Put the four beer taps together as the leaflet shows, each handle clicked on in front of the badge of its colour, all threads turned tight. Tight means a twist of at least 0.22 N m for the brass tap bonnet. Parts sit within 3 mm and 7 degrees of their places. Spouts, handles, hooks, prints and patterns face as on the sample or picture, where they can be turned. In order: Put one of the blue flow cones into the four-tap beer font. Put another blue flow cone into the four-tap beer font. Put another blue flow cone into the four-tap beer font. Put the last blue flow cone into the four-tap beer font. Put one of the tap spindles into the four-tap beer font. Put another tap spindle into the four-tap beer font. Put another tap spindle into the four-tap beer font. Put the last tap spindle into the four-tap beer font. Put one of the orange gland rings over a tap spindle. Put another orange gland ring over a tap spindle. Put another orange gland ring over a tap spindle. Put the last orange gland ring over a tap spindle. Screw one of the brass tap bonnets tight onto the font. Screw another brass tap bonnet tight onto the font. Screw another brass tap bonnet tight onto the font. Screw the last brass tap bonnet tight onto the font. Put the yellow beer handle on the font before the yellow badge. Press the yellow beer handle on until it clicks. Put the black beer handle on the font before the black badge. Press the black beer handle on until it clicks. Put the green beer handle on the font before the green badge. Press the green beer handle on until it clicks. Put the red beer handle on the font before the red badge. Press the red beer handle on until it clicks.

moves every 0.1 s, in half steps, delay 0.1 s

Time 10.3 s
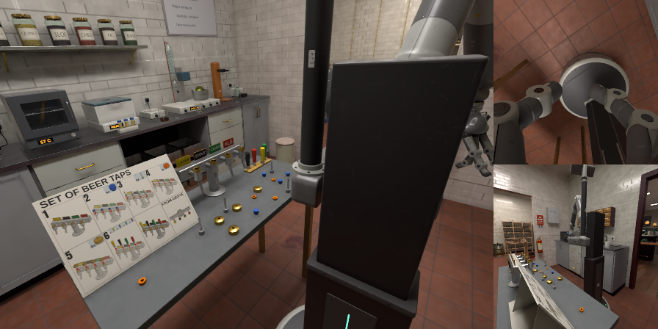C525 R681595443500600500524500403033t500471676i530622659m500527678r470622659e623453408

B528500500
B518500500
hold
B501500503
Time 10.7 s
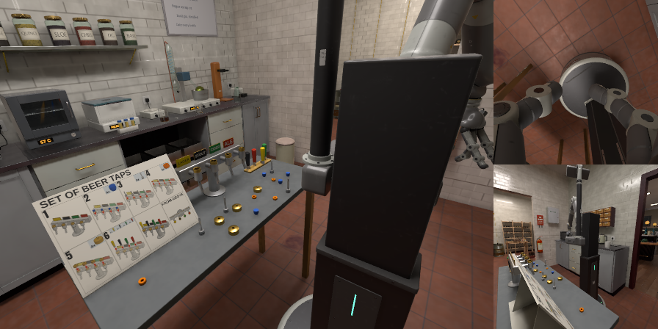C525 R689595453500600500524500403033t500471676i530622659m500527678r470622659e631453419

B500500509
B501500516
B502500524
B503500531
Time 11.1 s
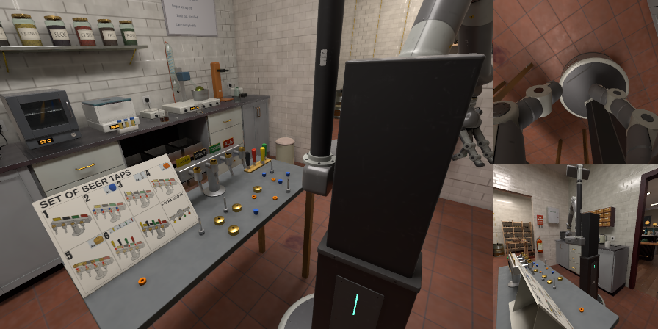C525 R687594456500600500527500404033t500471676i530622659m500527678r470622659e630453420

B504500538
R500500502 B504500545
B505500552
B505500557
